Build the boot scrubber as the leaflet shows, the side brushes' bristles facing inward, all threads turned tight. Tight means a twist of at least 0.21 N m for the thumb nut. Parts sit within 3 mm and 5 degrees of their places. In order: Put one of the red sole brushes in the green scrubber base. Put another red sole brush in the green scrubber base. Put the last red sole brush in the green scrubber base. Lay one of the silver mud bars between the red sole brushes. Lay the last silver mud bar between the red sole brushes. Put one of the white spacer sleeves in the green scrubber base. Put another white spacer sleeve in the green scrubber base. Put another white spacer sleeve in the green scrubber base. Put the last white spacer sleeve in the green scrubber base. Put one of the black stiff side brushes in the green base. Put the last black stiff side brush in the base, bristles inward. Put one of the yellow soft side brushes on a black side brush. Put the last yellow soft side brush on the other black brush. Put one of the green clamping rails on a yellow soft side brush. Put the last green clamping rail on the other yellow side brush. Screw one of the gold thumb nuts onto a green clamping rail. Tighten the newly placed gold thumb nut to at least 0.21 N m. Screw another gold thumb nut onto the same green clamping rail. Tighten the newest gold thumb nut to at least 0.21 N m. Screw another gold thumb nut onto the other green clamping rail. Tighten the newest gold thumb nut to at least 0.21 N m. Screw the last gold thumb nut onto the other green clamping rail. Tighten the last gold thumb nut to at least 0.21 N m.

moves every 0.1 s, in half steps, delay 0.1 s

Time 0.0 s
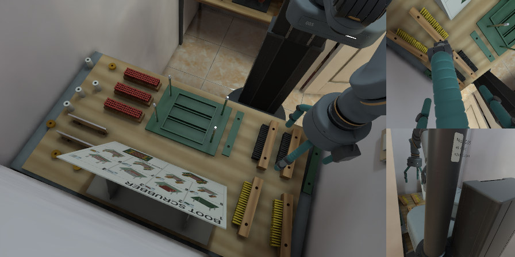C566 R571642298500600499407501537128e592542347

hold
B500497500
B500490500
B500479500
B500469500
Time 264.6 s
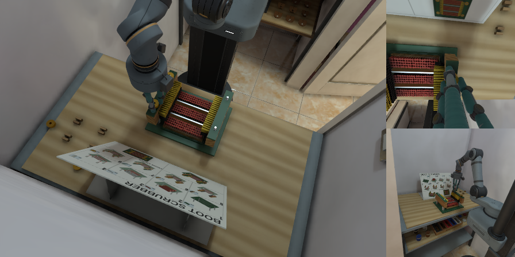C566 R476669345500600500403500477027e503571391

R499498502501608503500
R499498502500610500500
R499498502499610502500
R499500502501608503500
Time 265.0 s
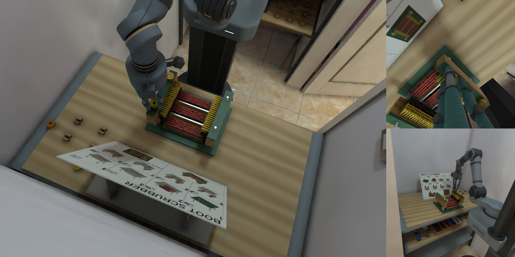C566 R476669345501600500418501557027e505572390

R499500502502608501500
R500500500502610501500
R500500500501610503500
R500500500501608503500
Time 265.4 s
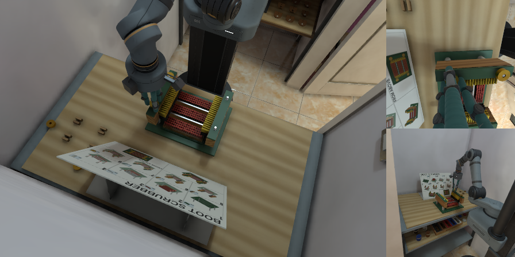C566 R476669345501600500498500600027e506573390

R500500500501608503500
R498500499501610503500
R498500499501610503500
R498500499501608503500
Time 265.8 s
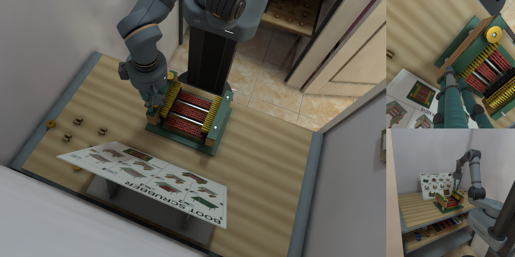C566 R476669345501600500565500576027e508574389

R498500499501608503500e514512497
R498500499501610503500
R498500499501610503500
R498500499501610503500
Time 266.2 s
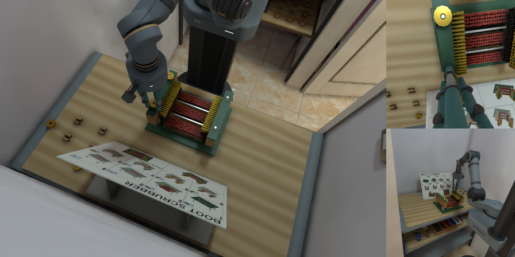C566 R476669345500600500600500503027e510576389

R498500499501610503500
R497500501501600503500
R497500501502562501500
R497500501502522501500
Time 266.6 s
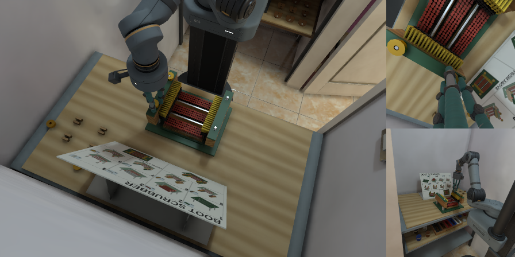C566 R476669345500600500574500433027e511577389

hold
hold
R497500501500498500510
R497500501500498500508
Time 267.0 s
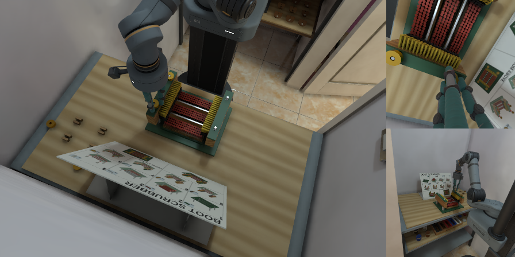C566 R476669345500600500571500430027e511577389

hold
R500500500
R501500498500492500500
R500500500500454500500
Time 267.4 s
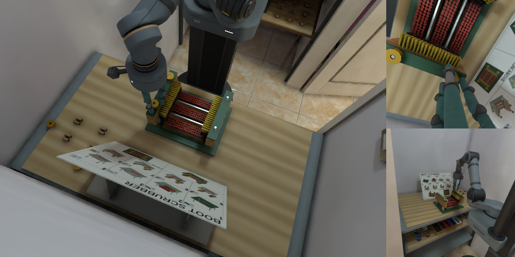C566 R475669345500600500573500432035e511577389

R500500500500412500500
R500500500500396500500
R502500501501392498500
R500500500501390498500
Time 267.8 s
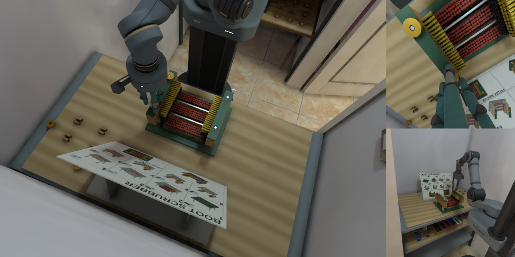C566 R476669345500600500600500498035e510576389

R500500500498392499500
R500500500498392499500
R502500501501392498500
R500500500501392498500
